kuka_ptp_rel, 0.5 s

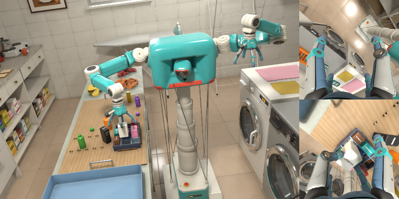R joints 43 78 -43 107 -96 89 36, 418 -416 176, 1 -1 -100, -100 -1 -1, 36, tips 0 -25 123, 76 0 122, 0 25 123, -78 0 121. L joints 76 81 -34 119 -62 115 -25, 328 322 422, 0 0 -100, 0 -100 0, 126, tips 0 73 123, 73 0 123, 0 -73 123, -73 0 123. Torso joints 561. Base. Camera 1693 -226 996, -88 -1 -47, 5 99 -12

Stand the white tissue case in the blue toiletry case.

R: PTP_REL {A1 -0.51, A2 -0.51, A3 -0.40, A4 -0.07, A5 -0.57, A6 -0.51, A7 0.56}
R: GRIP(21.7)
R: SET_ring({ring_x 1.6, ring_y 0.0, ring_z 0.3})
